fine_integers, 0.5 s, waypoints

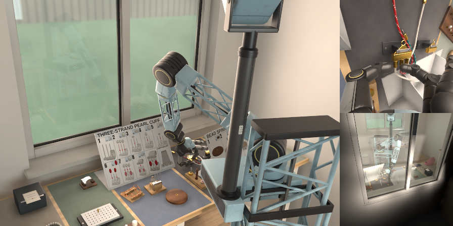R 598 136 43, 20 -49 -85, 33 -78 53, 15, tips 0 -20 158, 30 124 157, 0 18 160, -30 120 161. Camera -957 645 1054, 89 -21 -40, -21 -98 4
59765,13551,4307,25408,5173,1451,1472,0,-1996,15794,3034,12384,15744,0,1806,16029,-3034,12044,16079

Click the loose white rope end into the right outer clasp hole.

60638,14037,8617,26595,5461,1086,2017,0,-2180,15792,3034,12421,15709,0,1984,16026,-3034,12548,15676
